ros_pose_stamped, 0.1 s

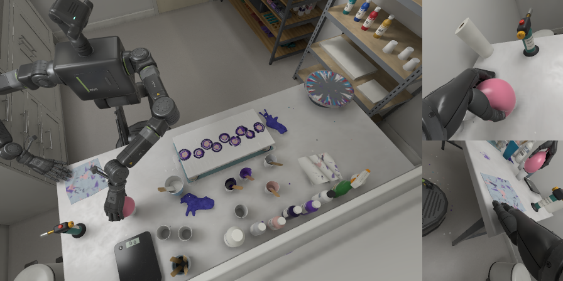R 338 -366 -15, 3 2 -100, 51 86 3, 30, tips 56 104 74, 26 143 97, 5 154 101, -17 145 98, -40 123 85. L 641 30 138, 0 0 -100, -88 48 0, 76, tips 16 1 124, 21 -90 126, 4 -91 125, -13 -88 122, -28 -87 109. Base. Camera 890 395 1097, -46 9 -89, 19 98 0
right_pose: {position: {x: 0.3383, y: -0.3662, z: -0.0149}, orientation: {x: 0.262, y: 0.965, z: 0.014, w: 0.011}}
right_gripper: {position: 0.0296}
right_thumb: {thumb_x: 0.0556, thumb_y: 0.1041, thumb_z: 0.0739}
right_index: {index_x: 0.0264, index_y: 0.1431, index_z: 0.0973}
right_middle: {middle_x: 0.0048, middle_y: 0.1545, middle_z: 0.1005}
right_ring: {ring_x: -0.0174, ring_y: 0.1450, ring_z: 0.0976}
right_little: {little_x: -0.0397, little_y: 0.1229, little_z: 0.0852}
left_pose: {position: {x: 0.6414, y: 0.0303, z: 0.1379}, orientation: {x: 0.512, y: -0.859, z: -0.001, w: 0.001}}
left_gripper: {position: 0.0759}
left_thumb: {thumb_x: 0.0156, thumb_y: 0.0005, thumb_z: 0.1244}
left_index: {index_x: 0.0207, index_y: -0.0897, index_z: 0.1257}
left_middle: {middle_x: 0.0041, middle_y: -0.0911, middle_z: 0.1253}
left_ring: {ring_x: -0.0128, ring_y: -0.0875, ring_z: 0.1218}
left_little: {little_x: -0.0275, little_y: -0.0869, little_z: 0.1091}
base: {forward: 0.0000, left: 0.0000, turn_left: 0.000}

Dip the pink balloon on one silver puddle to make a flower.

right_pose: {position: {x: 0.3348, y: -0.3694, z: -0.0186}, orientation: {x: 0.263, y: 0.965, z: 0.000, w: 0.003}}
right_gripper: {position: 0.0151}
right_index: {index_x: 0.0263, index_y: 0.1431, index_z: 0.0972}
right_middle: {middle_x: 0.0037, middle_y: 0.1412, middle_z: 0.1129}
right_ring: {ring_x: -0.0174, ring_y: 0.1449, ring_z: 0.0978}
right_little: {little_x: -0.0396, little_y: 0.1230, little_z: 0.0851}
left_pose: {position: {x: 0.6411, y: 0.0303, z: 0.1738}, orientation: {x: 0.512, y: -0.859, z: 0.000, w: 0.001}}
left_gripper: {position: 0.0612}
left_thumb: {thumb_x: 0.0153, thumb_y: -0.0058, thumb_z: 0.1257}
left_index: {index_x: 0.0208, index_y: -0.0862, index_z: 0.1260}
left_middle: {middle_x: 0.0041, middle_y: -0.0898, middle_z: 0.1253}
left_ring: {ring_x: -0.0127, ring_y: -0.0853, ring_z: 0.1217}
left_little: {little_x: -0.0276, little_y: -0.0877, little_z: 0.1090}
